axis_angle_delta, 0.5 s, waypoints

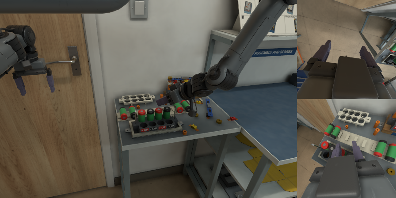R 304 -351 112, 67 41 -62, 50 -87 -4, 37. L 418 146 174, 0 0 -100, 0 -100 0, 94. Base. Camera -325 -77 507, 83 -27 -49, -30 -95 2

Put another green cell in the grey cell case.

right position: 5.3 5.5 -1.1; rotation: -0.34 0.86 -0.39 34.9
left position: 0.0 0.0 0.0
base: 0.0 0.0 0.0
